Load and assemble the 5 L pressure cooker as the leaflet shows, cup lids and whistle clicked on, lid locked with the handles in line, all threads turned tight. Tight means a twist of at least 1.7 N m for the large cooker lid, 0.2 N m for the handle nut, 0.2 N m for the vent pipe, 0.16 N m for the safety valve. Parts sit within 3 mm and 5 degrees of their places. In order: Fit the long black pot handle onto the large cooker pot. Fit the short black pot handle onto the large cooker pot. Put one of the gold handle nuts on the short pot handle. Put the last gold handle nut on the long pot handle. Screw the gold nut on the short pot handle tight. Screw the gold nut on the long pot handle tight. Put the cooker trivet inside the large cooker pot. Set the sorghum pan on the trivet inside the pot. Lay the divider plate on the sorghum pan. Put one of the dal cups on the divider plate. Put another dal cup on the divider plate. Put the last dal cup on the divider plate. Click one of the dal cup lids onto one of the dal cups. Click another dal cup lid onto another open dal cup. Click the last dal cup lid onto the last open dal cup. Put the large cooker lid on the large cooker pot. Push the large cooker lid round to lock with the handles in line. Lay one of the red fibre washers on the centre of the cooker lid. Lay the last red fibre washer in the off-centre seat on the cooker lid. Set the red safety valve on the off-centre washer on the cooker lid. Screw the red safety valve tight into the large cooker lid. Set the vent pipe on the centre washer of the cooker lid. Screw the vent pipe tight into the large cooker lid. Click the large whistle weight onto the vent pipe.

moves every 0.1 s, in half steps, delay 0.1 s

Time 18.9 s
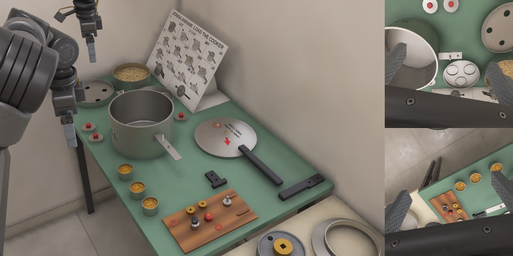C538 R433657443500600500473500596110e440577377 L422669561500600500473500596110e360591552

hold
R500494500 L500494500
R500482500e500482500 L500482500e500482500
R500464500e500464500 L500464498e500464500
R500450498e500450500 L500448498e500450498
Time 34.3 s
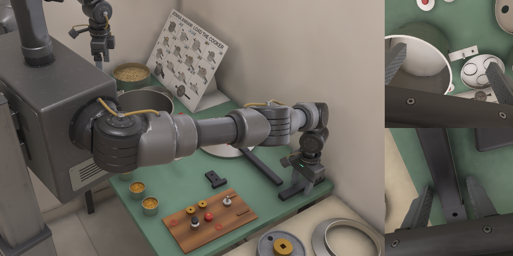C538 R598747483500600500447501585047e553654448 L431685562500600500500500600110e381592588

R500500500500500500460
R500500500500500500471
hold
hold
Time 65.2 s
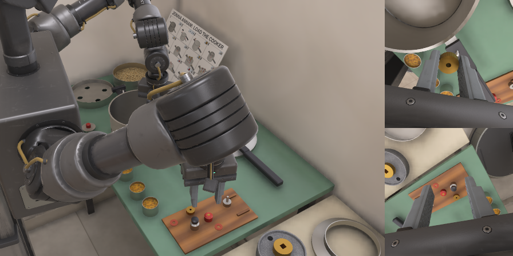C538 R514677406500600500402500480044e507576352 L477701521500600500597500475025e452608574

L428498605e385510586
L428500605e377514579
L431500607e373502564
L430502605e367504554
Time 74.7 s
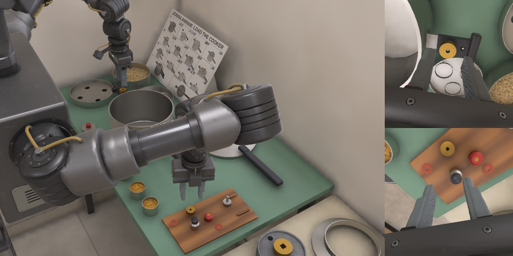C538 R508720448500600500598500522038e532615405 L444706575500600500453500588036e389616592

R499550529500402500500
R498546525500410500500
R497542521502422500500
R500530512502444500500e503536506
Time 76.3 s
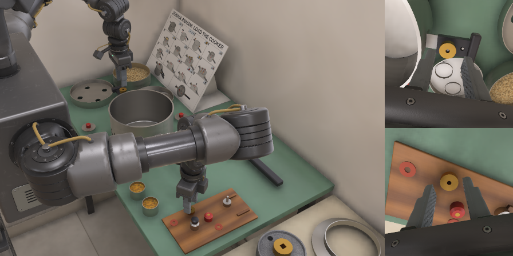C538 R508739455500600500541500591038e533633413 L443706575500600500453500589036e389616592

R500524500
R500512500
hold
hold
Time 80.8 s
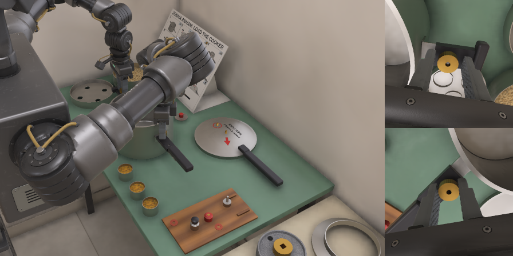C538 R484714510500600500501500600026e502615458 L444716575500600501453499589036e392622592

hold
L500500500
R500504500 L500500500500500500484
R500512500
R500516500
hold
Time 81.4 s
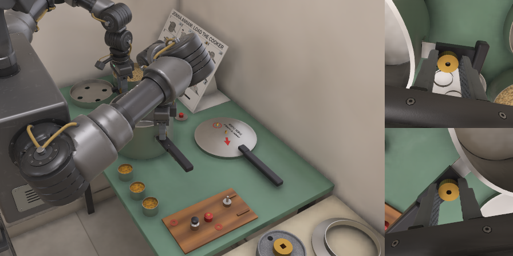C538 R484716510500600500501500600026e502616458 L444716574500600500454499589026e392622592

L500500500
hold
L500500500500500500493
L500500500500500500504
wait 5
R500500500500522500500 L500500500500522500500
R500500500500546500500 L500500500500548500500e504490497
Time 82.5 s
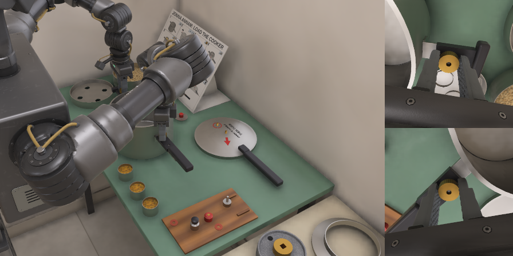C538 R484716510500600500501500600026e502617458 L444716574500600500454499589026e392622592

R500500500500578500500 L500500500500578500500
R500500500500598500500 L500500500500598500500
R500500500500610500500 L500500500500610500500
R500500500500614500500 L500500500500614502500e506490497
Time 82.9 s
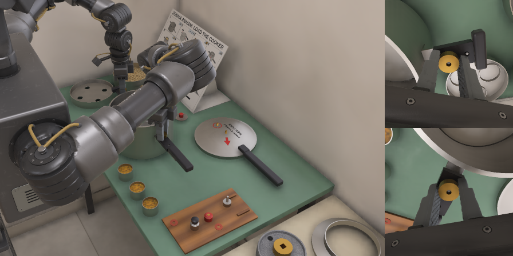C538 R484716510500600500553500585026e504622458 L444716575500600501507499600026e392621592

R500500500500616500500 L500500500500616502500
R500500500500616500500e502508500 L500500500500616502500
R500500500500616500500e496494503 L500500498498616500500
R500500500500616500500e496494503 L500500498498616500500
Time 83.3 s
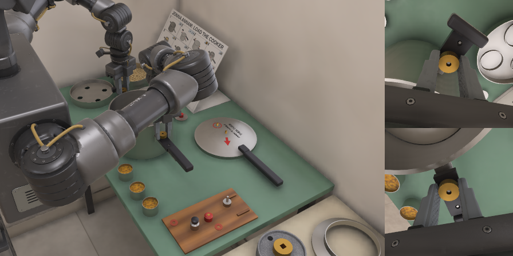C538 R484716510500600500597500524026e505624458 L444716575500600501575500567026e393619591

R500500500500614500500e500498500 L500500498498614500500e500508500
R500500500500614500500e500502500 L500500498500614502500
R500500500500616500500e500500500 L500500498500616502500
R500500500500614500500e504502497 L500500498500616502500
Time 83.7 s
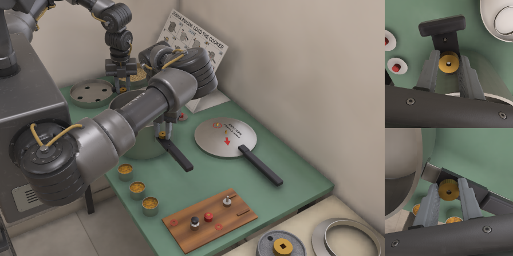C538 R484716510500600500591500458026e505624458 L444716575500600500600500505026e393619591

R500500500500614500500e500500500 L500500498498616502500
R500500500500614500500e500502500 L500500498498614500500e496510503
R500500500500616500500e500500500 L500500498498616500500
R500500500500616500500e500500500 L498500498500616500500
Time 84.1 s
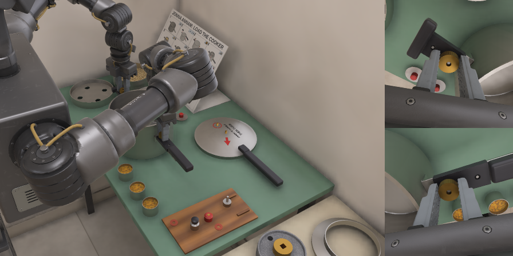C538 R484716510500600500527500404026e505624457 L444716575500600500569500427026e393619591

R500500500500616498500e500500500 L498500498500616500500
R500500500500616498500e500502500 L498500498500614502500
R500500500500614500500e500500500 L498500498500614502500
R500500500500614500500e502500500 L498500500500614502500e500504500
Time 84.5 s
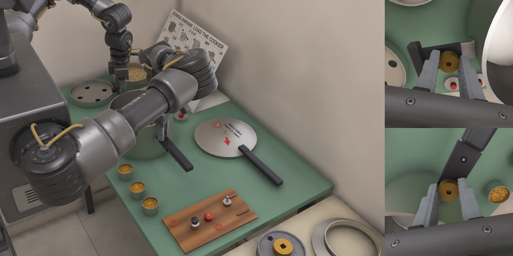C538 R484716510500600500452500413026e505625457 L444716574500600501498501400026e393618591

R500500500500616500500e500498500 L498500500498616502500e495516505
R500500500500616500500e500500500 L498500500498616500500
R500500500500614500500e500498500 L498500500500614500500
R500500500500612498500e500502500 L500502500500612500500
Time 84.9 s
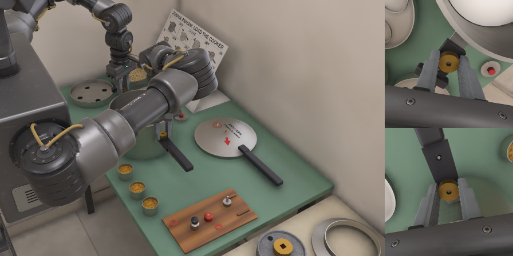C538 R484716510500600500408500462026e505624457 L444716574500600500436500423026e393620592

R500500500500594500500 L500500500500594502500
R500500500500572500510 L500500500500572502510
R500500500500540500507 L500500500500540500507
hold
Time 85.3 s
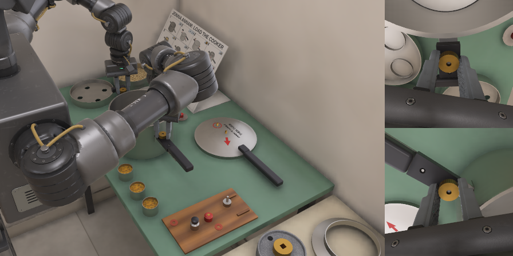C538 R484716510500600500403500525026e506626457 L444716574500600501403500477026e393619591

L500500500
R500500498500496500500 L500500500500496500500
R500500498500478500500 L500500500500478500500
R500500498500454500500e494484503 L500500500500454500500
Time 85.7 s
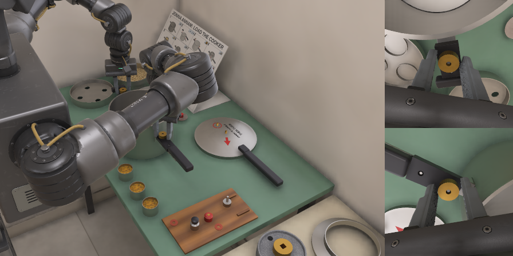C538 R484716510500600500405500530033e506627457 L444716575500600501402500482032e393619591

R500500500500424500500 L500500500500424500500
R500498500500400500500 L500500500500400500500
R500500500500388500500 L500500500500388500500
R500498500500384500500e487466504 L500498500500384500500e498504500
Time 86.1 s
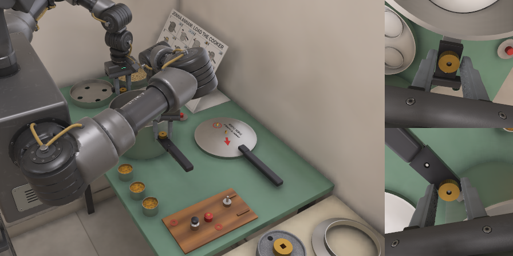C538 R484716510500600500401500487033e505623458 L444716575500600500418500442032e393620592

R498500500500386500500 L500500498502386500500
R500498498500384500500 L500500498502384500500
R500500500500386500500e483468505 L500500498500386500500
R500500500500384500500e488480504 L498500500500384500500
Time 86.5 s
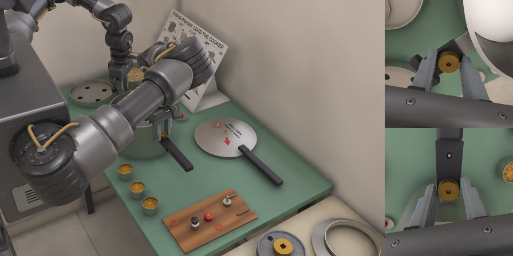C538 R484716510500600500438500421033e502617459 L444716574500600501482501402032e393621592

R500500500500386500500 L500498500502386500500
R500500498500386500500e502500498 L500500500502386500500e500504502
R500498500500386500500 L500500500500386500500
R500500500500386500500e502504500 L500500500500384498500
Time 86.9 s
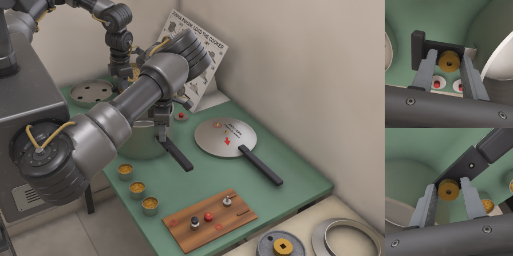C538 R484716510500600500511500401033e500614459 L444716575499600501556501417032e392623592

R500498500500386500500e502504500 L500498500502384498500
R500500500500384500500e504502497 L500500500502384500500
R500500500500384500500e502502500 L502500498500386500500
R500500498500386500500 L500500498500386500500
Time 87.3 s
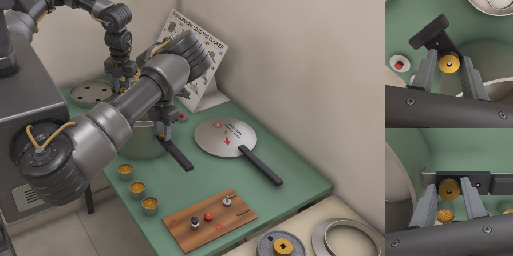C538 R484716510500600500583500444033e500614459 L444716575500600501599500490032e391625593

R500500498500386500500e500500500 L500500498500386500500e500500500
R500498500500386500500e500498500 L500500500500386500500e504486497
R500500500498384500500e502504500 L500500500500384500500
R502500500500386500500e500500500 L500498500500386500500
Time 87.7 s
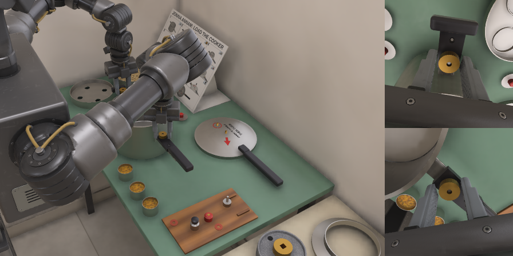C538 R484716510500600500600500509033e500614459 L444716575500600500584500554032e391624593

R500502498500386500500e500500500 L500500498500386500500
R500498500500386500500e504502497 L500500500500386500500
R500498500498386500500e500500500 L500500500502386500500
R500500500498388500500e500502500 L500500500502388500500
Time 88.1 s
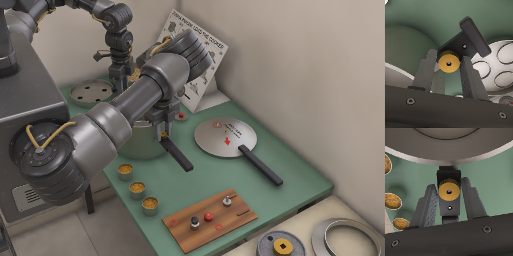C538 R484716510500600500558500581033e500614459 L444716575500600500513500599032e391625593

R500500500500406500500 L500498498500406500500
R500500500500430500500 L500498498500430500500
R500500500500460500500 L500500500500460500500
L500500500
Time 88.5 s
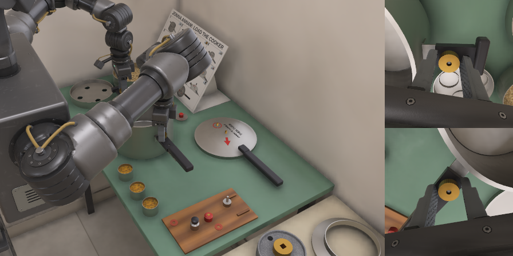C538 R484716510500600500507500600033e500613459 L444716574499600500460499592032e391626593

hold
R500500498500500500487 L500500500500500500487
hold
hold
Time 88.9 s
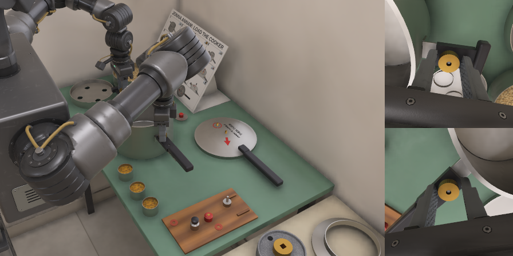C538 R484716510500600500500500600026e499613460 L444716575499600500453499588026e391626593

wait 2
R500498500500502500493 L500500500500502500493
R500498500500500500504
hold
L500500500500500500504
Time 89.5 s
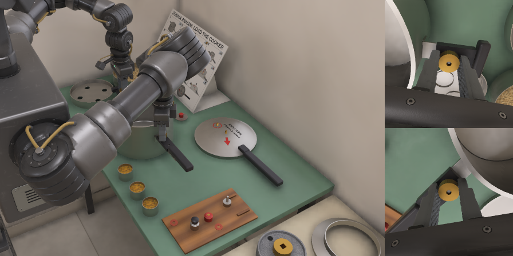C538 R484716510500600500500500600025e499613460 L444716575499600500454499589026e391626593

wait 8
R500496500
hold
hold
R500496500500522500500 L500500500500520500500
R500496500500548500500 L500500500500546500500e500494500
R500496500500578500500 L500500500500578500500
R500496500500600500500 L500500500500600500500e504486497
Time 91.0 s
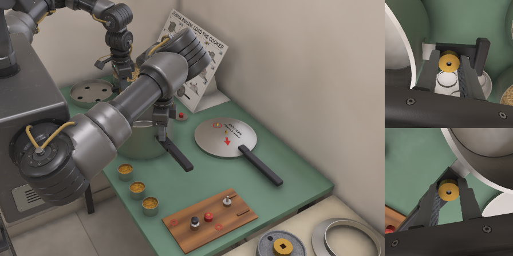C538 R484716510500600500520500598025e500615459 L444716575499600500472500596026e391626593

R500498500500610500500 L500500500500610500500
R500498498502616500500 L498500500500616500500
R500498500502614500500 L498500500500614500500
R500498500500616500500 L498500500500616500500
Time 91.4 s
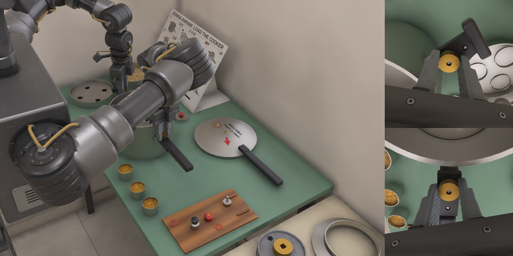C538 R484716510500600500574500567025e503619458 L444716574500600501534500594026e391624593

R500498500500616500500 L498500500500616502500e506488497
R500498498500616500500e506510497 L500500500500616502500
R500498498500616500500 L500500500500616502500
R500498498500614500500e502496498 L500500500500614502500
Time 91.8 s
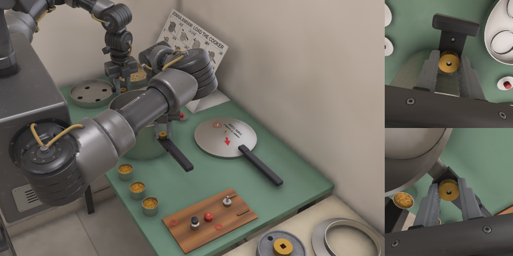C538 R484716510500600500600500495025e505624458 L444716574500600501591500542026e392623592

R500498498500616500500 L500500500500616502500
R500498498500616500500e498492500 L500500500500616502500
R500498500500616500500 L500500500500616500500
R500498500500614500500e496492501 L500500500500614500500e504488497
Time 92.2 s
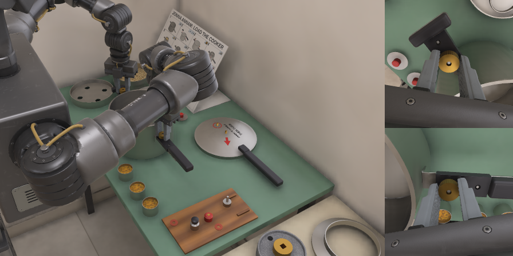C538 R484716510500600500560500420025e505625457 L444716574500600501591500458026e392621592

R500498500500614500500 L500500500500616502500
R500498498500616500500e498492500 L500500500500616502500
R500498498500616500500 L500500500500616502500
R500498498500614500500e498492500 L500500500500614500500
